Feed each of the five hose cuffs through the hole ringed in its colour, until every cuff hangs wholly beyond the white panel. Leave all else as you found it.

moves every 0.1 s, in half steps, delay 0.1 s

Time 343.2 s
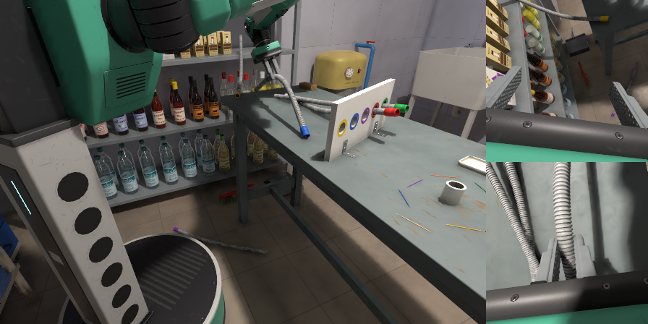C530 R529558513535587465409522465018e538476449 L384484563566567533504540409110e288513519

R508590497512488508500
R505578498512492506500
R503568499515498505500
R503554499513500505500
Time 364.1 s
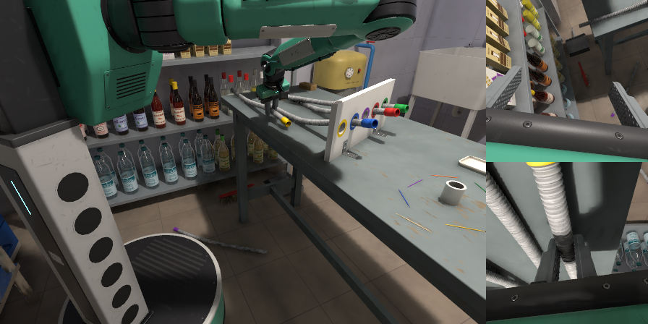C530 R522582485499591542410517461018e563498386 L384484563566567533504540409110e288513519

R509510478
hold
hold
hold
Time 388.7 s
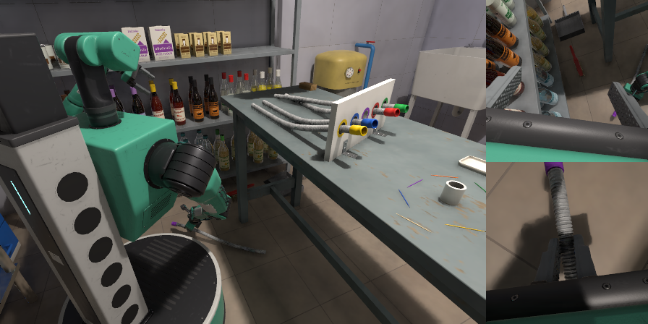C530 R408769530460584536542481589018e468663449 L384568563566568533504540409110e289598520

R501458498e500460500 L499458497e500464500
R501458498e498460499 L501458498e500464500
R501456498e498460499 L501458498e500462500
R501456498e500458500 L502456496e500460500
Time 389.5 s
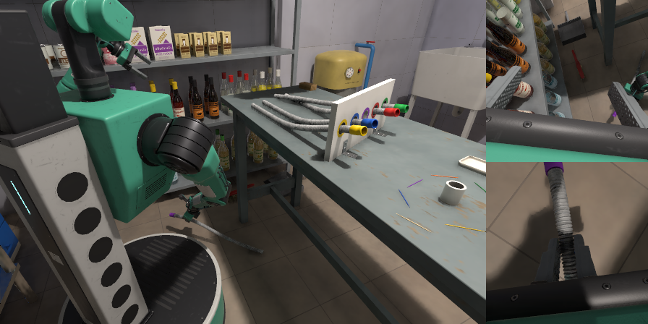C530 R408751530460584536542481589018e468645449 L384550563566567533504540409110e289580520

R501458498e498460499 L502458496e500462500
R501458498e496460500 L502460496e500462500
R500458500e496460500 L501460498e498462499
R500458500e497460501 L501458498e500462500
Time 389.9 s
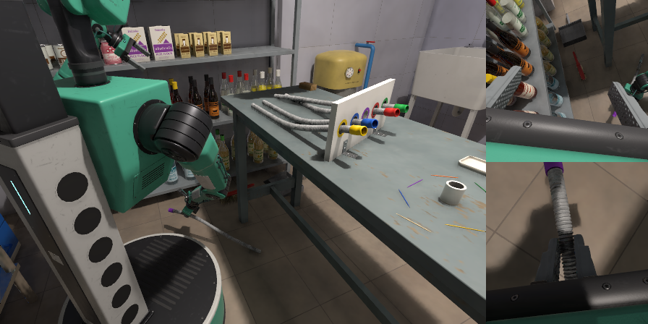C530 R408742530460584536542481589018e468636449 L384541563566567533504540409110e289571520

R499456497e500460500 L499458497e502464501
R501456498e498460499 L502458496e500462500
R501458498e496460500 L502458496e500460500
R499458497e496460500 L501458498e500462500
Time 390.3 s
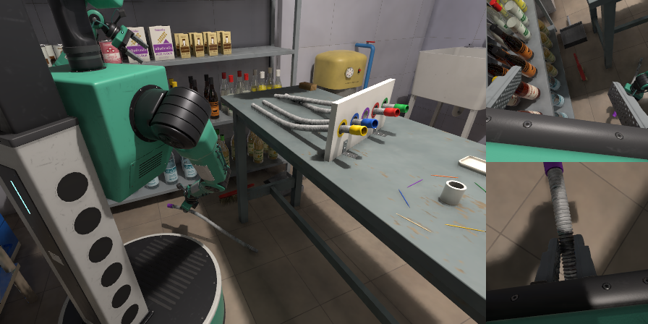C530 R408733530460584536542481589018e469628449 L384533563566567533504540409110e289563520

R501458498e496460500 L501458498e500462500
R501458498e496460500 L502458496e500462500
R501458498e496460500 L500458496e498462499
R501454498e499458502 L499456497e500462500
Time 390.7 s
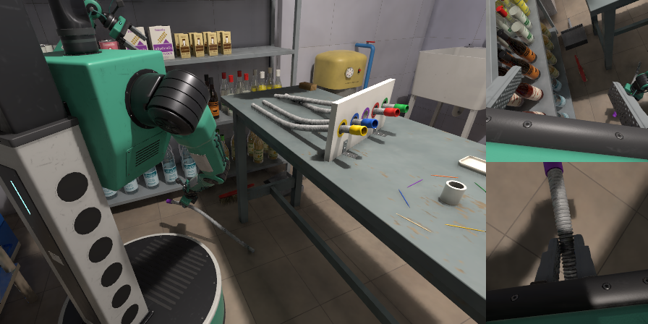C530 R408725530460584536542481589018e468619449 L384524563566567533504540409110e289554520

R501456498e496458500 L501456498e500460500
R500456500e496458500 L502456496e500460500
R499458497e496460500 L502458496e500462500
R501456498e497458501 L502458496e500462500
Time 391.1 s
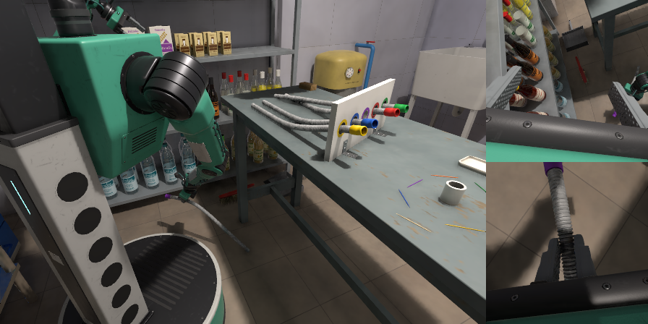C530 R408716530460584536542481589018e468610449 L384515563566567533504540409110e289545520

R501456498e497458501 L502456496e500460500
R501456498e497458501 L499456497e500462500
R499454497e500458500 L499456497e502462501
R499456497e497458501 L502458496e500462500
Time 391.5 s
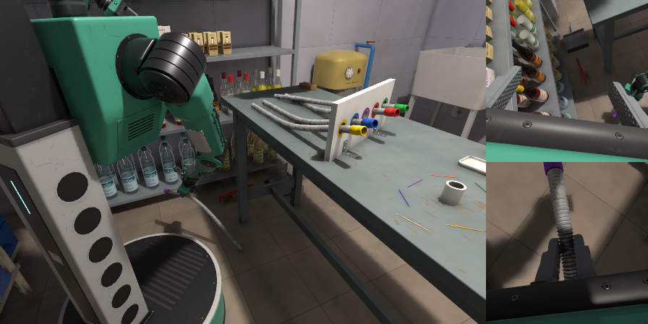C530 R408707530460584536542481589018e468601449 L384506563566567533504540409110e289536520

R501456498e496460500 L502458496e500460500
R501454498e497460501 L501456498e502460501
R501456498e497458501 L501454498e502460501
R501458498e495460502 L502458496e500462500
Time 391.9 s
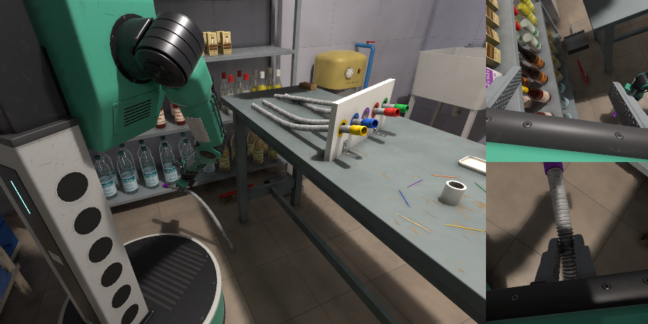C530 R408698530460584536542481589018e468592449 L384498563566567533504540409110e289527520

R499456497e496460500 L502458496e500462500
R499458497e491460500 L500460496e498462499
R501464498e484460501 L500464496e496464496
R501470498e478464500 L502470496e496468496
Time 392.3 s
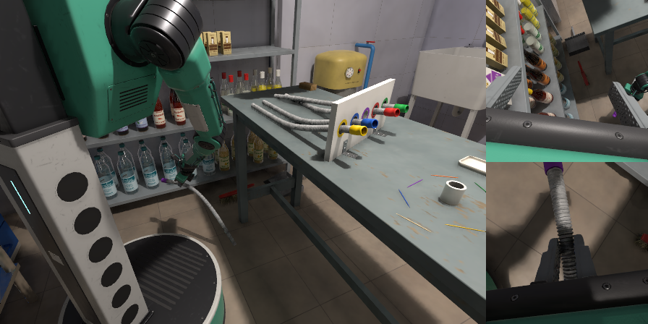C530 R408691530460584536542481589018e468584449 L384490563566567533504540409110e289519520

R499476497e485474499 L501478498e499476497
R499484497e493484501 L501486498e500488500
Re497494501 L502490496
L502494496
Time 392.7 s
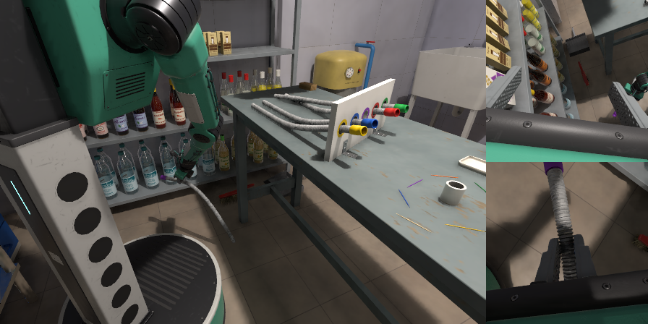C530 R408685530460584536542481589018e465578448 L384485563566567533504540409110e288513519

hold
R501494498
hold
hold
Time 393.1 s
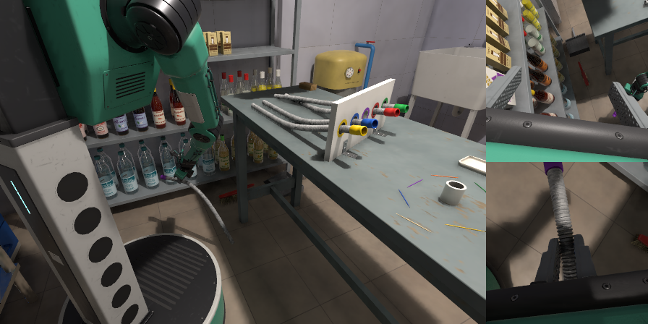C530 R408685530460584536542481589018e465578448 L384484563566567533504540409110e288513519

hold
hold
hold
hold
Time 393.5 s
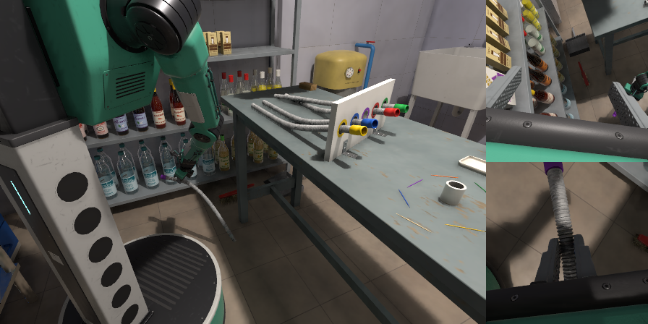C530 R408685530460584536542481589018e466578448 L384484563566567533504540409110e288513519

hold
hold
R501496498
hold
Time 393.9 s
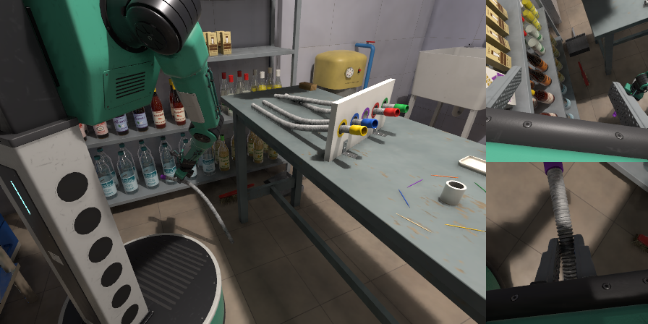C530 R408685530460584536542481589018e466578448 L384484563566567533504540409110e288513519

hold
hold
hold
hold
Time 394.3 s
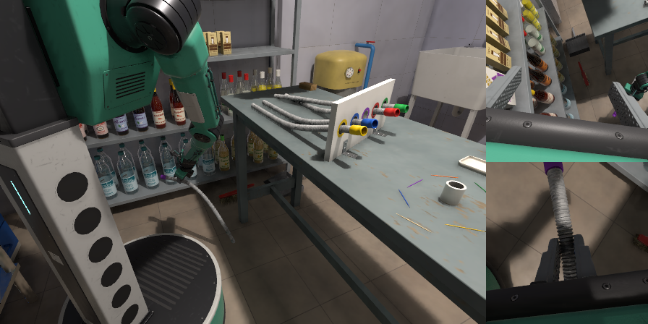C530 R408685530460584536542481589018e466578448 L384484563566567533504540409110e288513519

hold
hold
hold
hold
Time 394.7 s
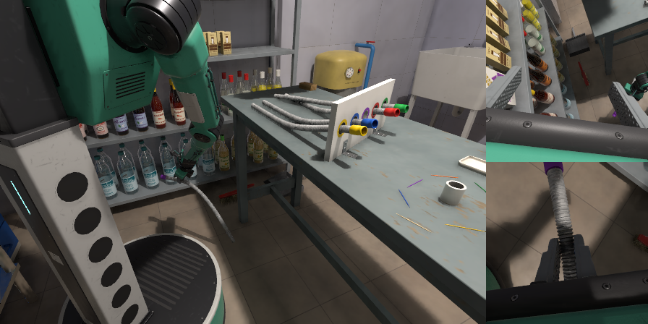C530 R408685530460584536542481589018e466578448 L384484563566567533504540409110e288513519

hold
hold
hold
hold
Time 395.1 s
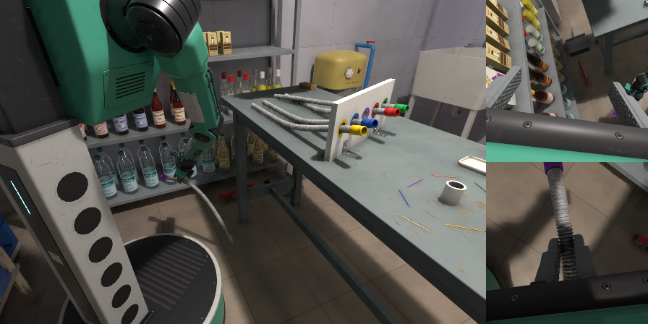C530 R408685530460584536542481589018e466578448 L384484563566567533504540409110e288513519

hold
hold
hold
hold
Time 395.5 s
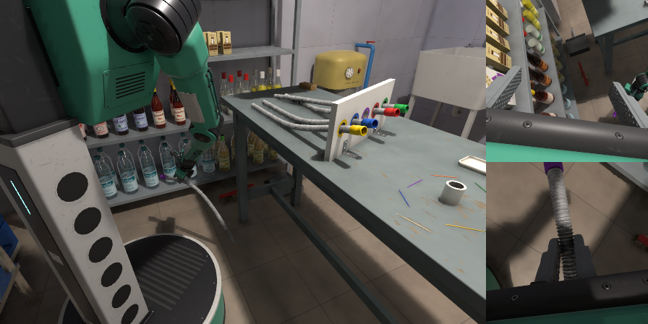C530 R408685530460584536542481589018e466578448 L384484563566567533504540409110e288513519

hold
hold
hold
hold
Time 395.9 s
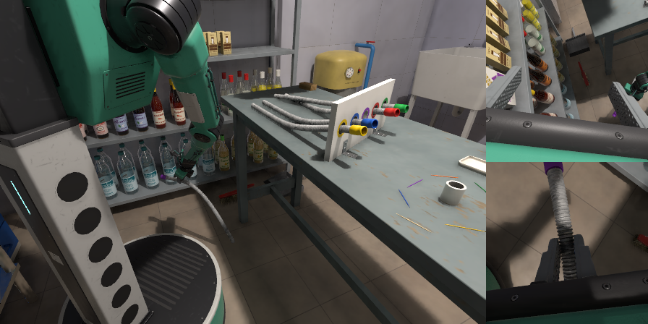C530 R408685530460584536542481589018e466578448 L384484563566567533504540409110e288513519

hold
hold
hold
hold
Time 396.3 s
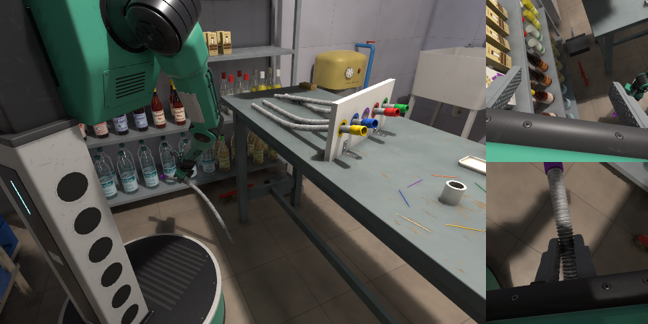C530 R408685530460584536542481589018e466578448 L384484563566567533504540409110e288513519

hold
hold
hold
hold
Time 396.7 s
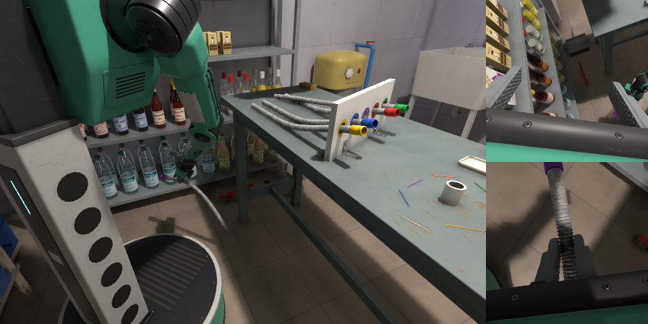C530 R408685530460584536542481589018e466578448 L384484563566567533504540409110e288513519

hold
R497480492500494500500
R495460484500486500500
R493434474500478500500
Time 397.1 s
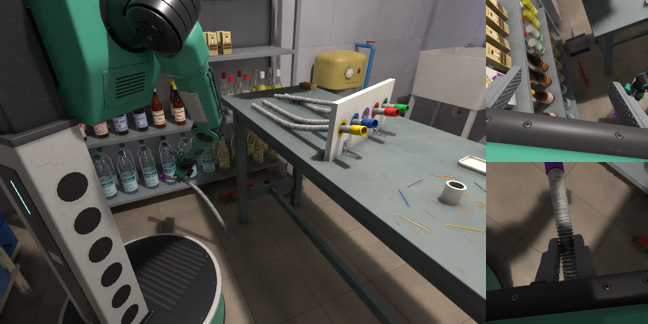C530 R408682529459584535539481590018e468578448 L384484563566567533504540409110e288513519

R492412467498470499500
R491398464497464501500
R492394467497462501500e576454523
R497400471496456498500
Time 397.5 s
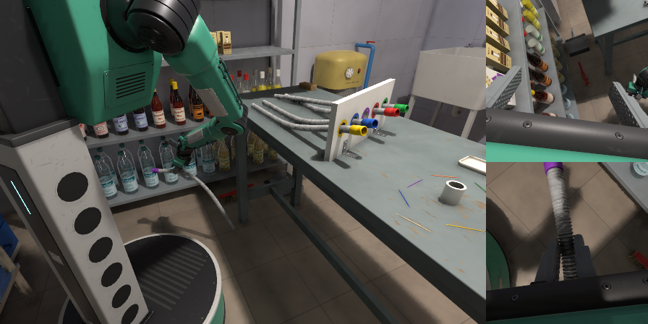C530 R406664523453585525518482597018e487573450 L384484563566567533504540409110e288513519

R500408478493452496500
R503408481491450495500
R507408486492450494500
R508406488492450494500
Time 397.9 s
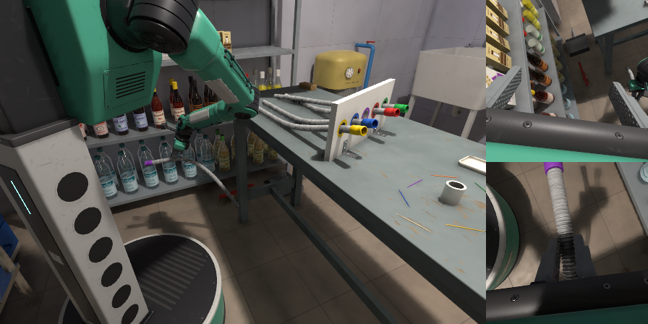C530 R406644518451587504483486597018e497561457 L384484563566567533504540409110e288513519

R508406488491450495500
R510406489491450495500
R513408491492450494500
R517408493492448494500
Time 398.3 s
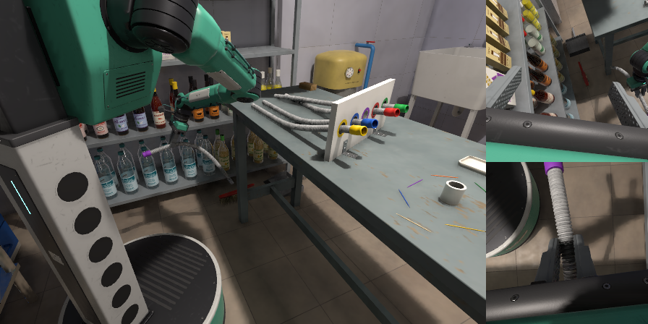C530 R408627516456588485452491587018e499550465 L384484563566567533504540409110e288513519

R521408495492448494500
R524408497493450492500
R530406497496450491500
R536402500498450490500
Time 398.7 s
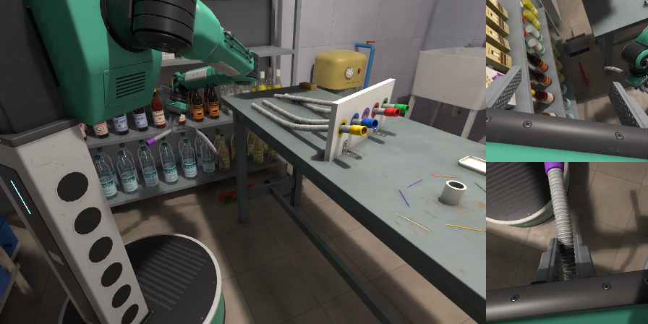C530 R413608515470589466423499564018e498537473 L384484563566567533504540409110e288513519

R541398503501452489500
R546398506502452487500
R552400508502450487500
R556404513502450487500
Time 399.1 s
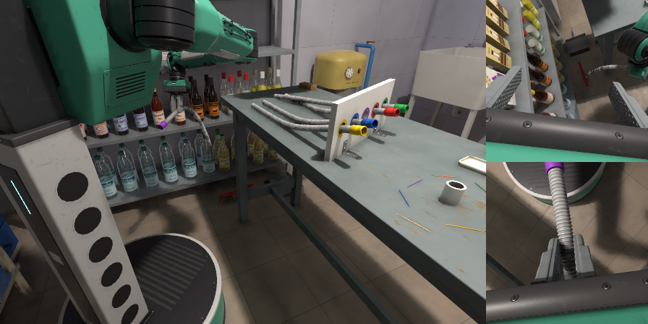C530 R423585516495591460404507528018e497522478 L384484563566567533504540409110e288513519

R560408515504452488500
R564412515504452488500e505406507
R568414516504454488500e505386503 Le498498499
R573418519503466490500e509390496
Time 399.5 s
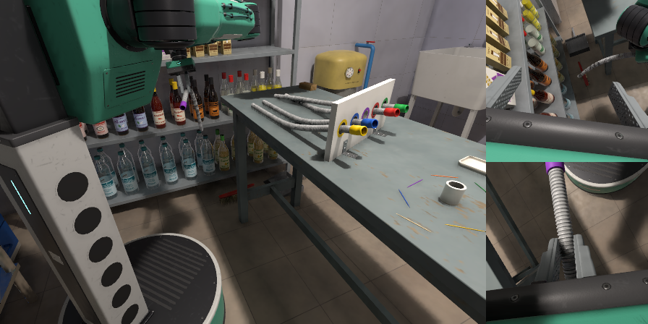C530 R437565519517592464401515492018e499504480 L384484563566567533504540409110e288513519

R577422521501478494500e513400487
R581424525500486496500e521424481
R584428524502488496500e522436480
R586436525503490495500e519436476
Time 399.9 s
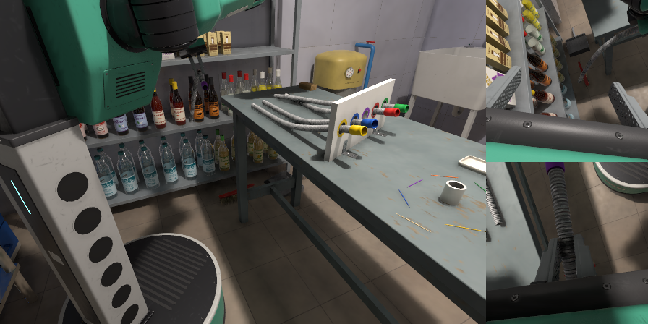C530 R451551524526591468405519477018e503482478 L384484563566567533504540409110e288512519

R588438526503490495500e518448478
R591442528502490496500
R596450528502490496500e517466479
R600458528500490496500e510462480
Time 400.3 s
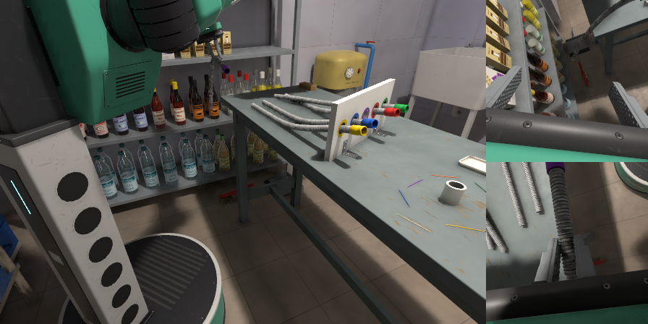C530 R473537531531591472407522469018e508471472 L384484563566567533504540409110e287512518

R601464526502492496500e513476484
R602472525
R604482525
R605492522501500498500
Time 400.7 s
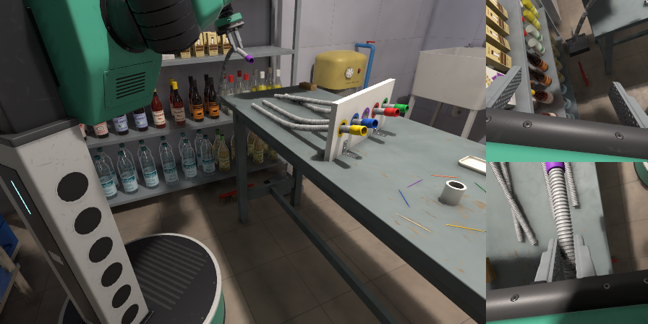C530 R491531537534590473409524465018e512466468 L384484563566567533504540409110e288513519

R607502514
R606510495
R602514475498500499500
R591522449496498500500
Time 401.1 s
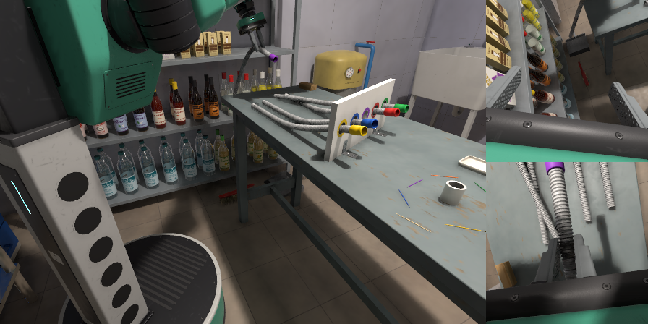C530 R517531540534590473409524466018e519468465 L384484563566567533504540409110e288513519

R579528432493498501500
R566532419493498501500
R556532412492498503500e557500441
R551534407494498504500
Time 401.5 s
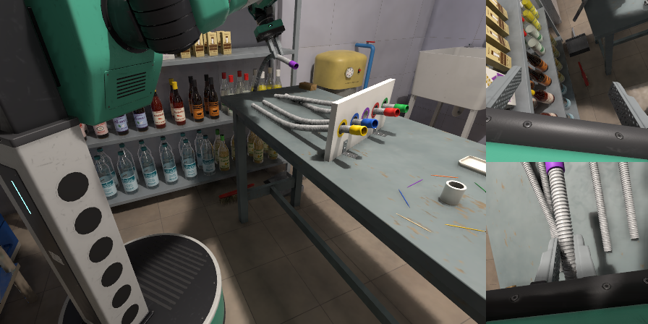C530 R533538525534589469410522463018e532470454 L384484563566567533504540409110e287513518

R551534407495498502500
R551536407493498501500e554524433
R550536409492498503500
R546534413492498503500
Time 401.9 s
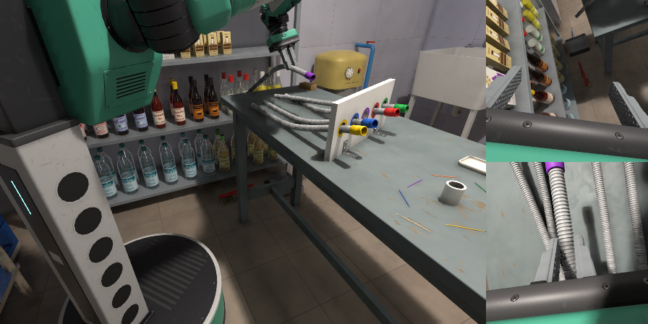C530 R545546506534588466410519460018e544471438 L384484563566567533504540409110e287512518

R541530418492498503500
R538530421493498505500
R535530421493498505500
R535530421493498505500
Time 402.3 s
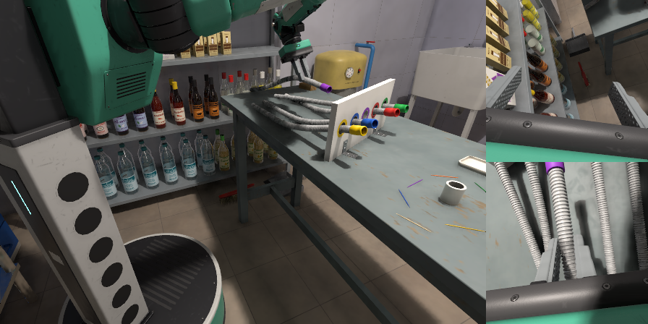C530 R554553488532587461411514458018e553475424 L384484563566567533504540409110e287513518

R536532420493500505500
R537530422493500505500e518514446
R533528425493498505500
R526522439494498504500
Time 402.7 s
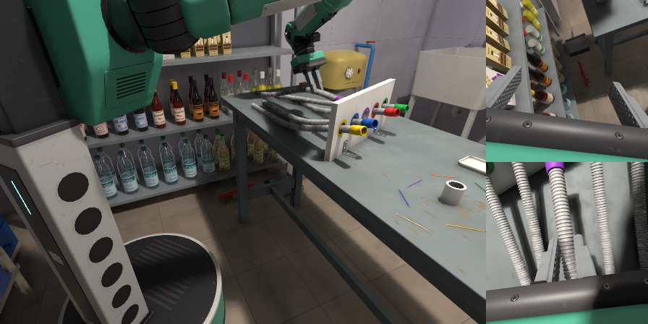C530 R562560472529586457410508456018e558479411 L384484563566567533504540409110e287513518

R519516458
R509506478497500501500
hold
hold
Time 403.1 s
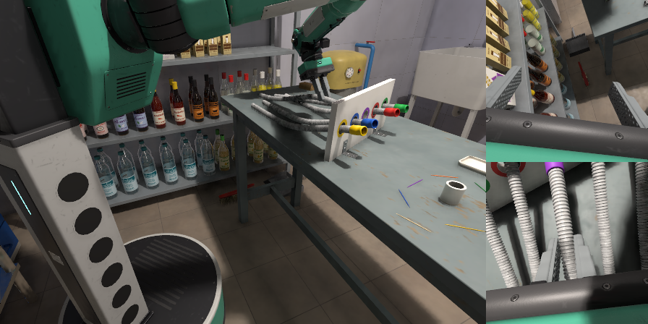C530 R566563464528585455411506455018e560481403 L384484563566568533504541409110e288513518

hold
hold
hold
hold
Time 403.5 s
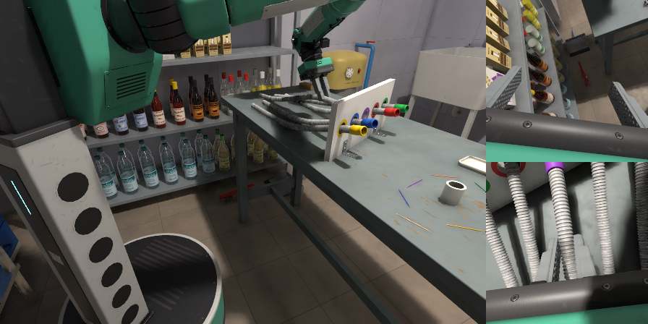C530 R565563464528585455411506455018e560481403 L384484563566567533504540409110e288513518

hold
hold
hold
hold
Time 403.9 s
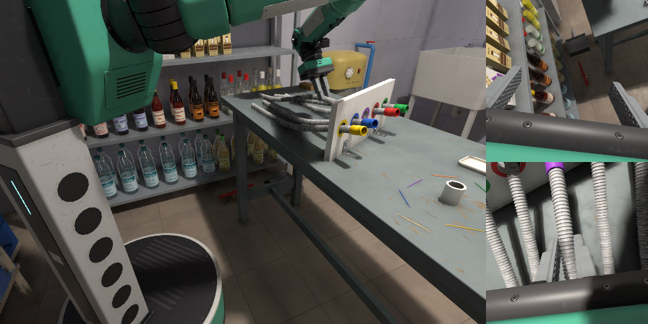C530 R565563464528585455411506455018e560481403 L384484563566567533504540409110e288513518

hold
hold
hold
R507508490
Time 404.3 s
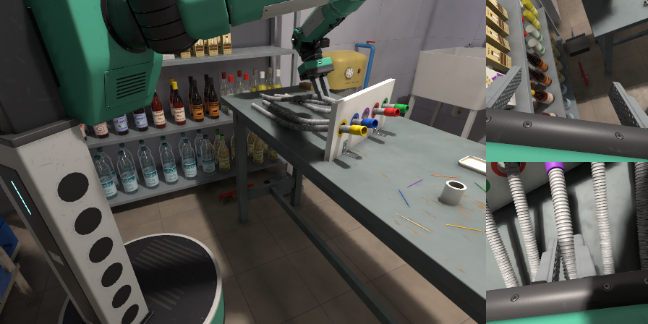C530 R565563464528585455411506455018e560481403 L384484563566567533504540409110e288513518

R513516482e505518491
R517514475e508528475
R517506471
R516502463
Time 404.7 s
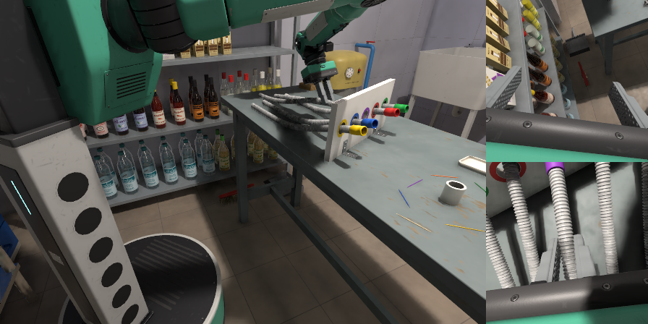C530 R568566462528585455411506455018e561484400 L384484563566568533504540409110e287513518

R519498458
R523498449
R528498440
R531500435
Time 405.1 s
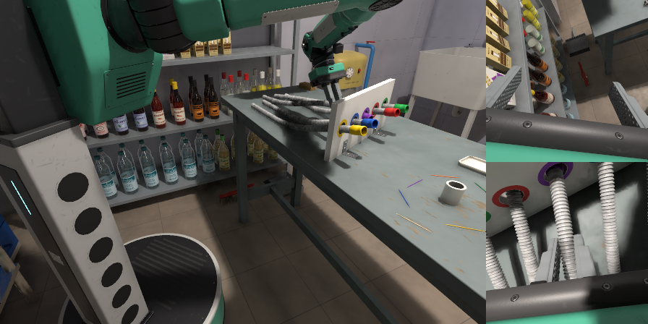C530 R573566451528585455411506455018e562486390 L384484563566567533504540409110e287512518

R530500437
R524498447e498520447
R518498460498500499518e497518461
R510498476
